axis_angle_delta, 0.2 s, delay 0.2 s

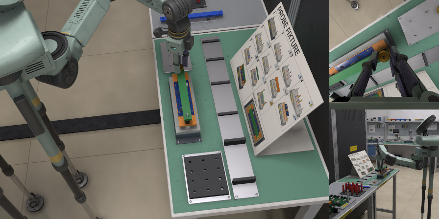R 609 -136 927, -1 0 -100, 78 63 -1, 27. Camera 201 -952 1918, 23 55 -81, 89 -45 -6

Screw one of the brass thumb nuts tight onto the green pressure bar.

position: 0.0 0.0 0.0; rotation: 0.00 -0.02 1.00 4.5; gripper: 3.8
